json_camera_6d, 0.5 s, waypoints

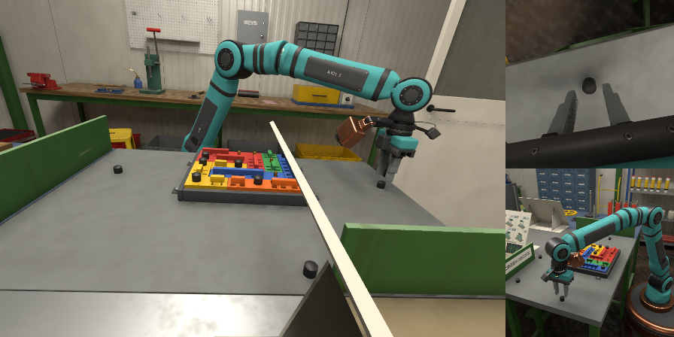R 384 16 689, -8 92 40, 4 40 -92, 37. Camera 303, 7 -92 -39
{"arm": {"position": [0.384, 0.016, 0.689], "rotation": [0.996, 0.055, 0.066, 0.038, 0.399, -0.916], "gripper": 0.037}}

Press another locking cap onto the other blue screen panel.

{"arm": {"position": [0.382, 0.043, 0.701], "rotation": [0.996, 0.056, 0.066, 0.038, 0.400, -0.916], "gripper": 0.037}}
